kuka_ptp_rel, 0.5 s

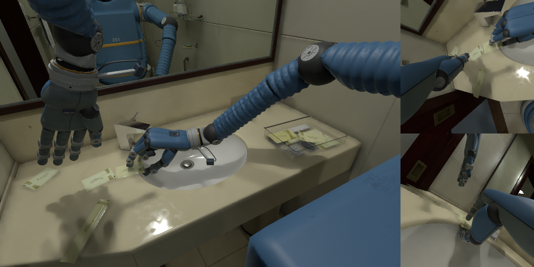R joints 86 7 39 61 -103 45 27, 777 156 10, 23 67 -71, 23 67 71, 25, tips 27 40 198, 28 110 200, 11 70 119, -19 65 107. L joints 145 0 10 106 -43 -45 54, 583 302 202, -50 19 -84, -83 -39 41, 45, tips 92 -165 118, 47 -228 154, 8 -245 163, -30 -231 155. Torso joints 263. Camera 99 212 557, 76 -36 -54, -45 -89 -4

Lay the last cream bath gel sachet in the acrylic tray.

R: PTP_REL {A1 0.13, A2 0.05, A3 0.04, A4 0.22, A5 0.07, A6 -0.08, A7 -0.09}
R: GRIP(13.9)
R: SET_thumb({thumb_x 0.3, thumb_y 5.7, thumb_z 0.0})
R: SET_index({index_x 1.5, index_y -9.7, index_z 0.2})
L: GRIP(45.0)
